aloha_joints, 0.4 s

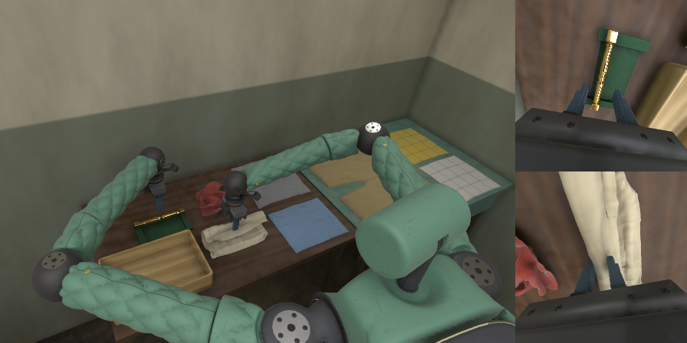R joints 101 11 -109 100 -83 71 -12, 684 167 54, 0 0 -100, -99 -15 0, 23. L joints 91 58 -92 94 90 -88 -46, 823 425 105, 0 0 -100, -99 -14 0, 44. Torso joints 584. Camera -224 486 1073, 72 -32 -62, -35 -93 7
[1.583, 1.018, -1.605, 1.647, 1.563, -1.544, -0.796, 0.40, 1.757, 0.189, -1.901, 1.742, -1.447, 1.247, -0.216, 0.21, 0.584]

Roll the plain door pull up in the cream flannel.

[1.581, 1.018, -1.606, 1.646, 1.562, -1.542, -0.797, 0.40, 1.815, 0.211, -1.864, 1.806, -1.400, 1.281, -0.184, 0.12, 0.586]
